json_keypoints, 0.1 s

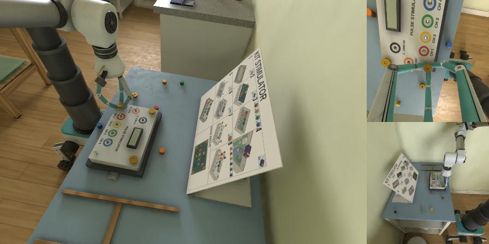R 369 -209 62, 0 0 -100, -92 38 0, 18, tips 0 -16 198, 13 8 199, -13 9 199. Base. Camera 627 -631 557, -4 62 -78, 98 16 8
{"arm": {"points": [369.7, -209.7, 182.2, 387.0, -216.7, 62.2, 351.6, -202.0, 62.3], "thumb": [0.0, -15.7, 198.2], "index": [13.3, 7.9, 198.7], "middle": [-12.8, 9.0, 198.9]}, "base": [0.0, 0.0, 0.000]}

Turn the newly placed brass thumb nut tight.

{"arm": {"points": [371.0, -210.4, 182.2, 375.7, -220.8, 62.2, 364.6, -200.3, 62.3], "thumb": [0.0, -1.7, 193.2], "index": [-4.9, -3.1, 191.6], "middle": [5.2, -6.0, 190.9]}, "base": [0.1, 0.0, 0.000]}
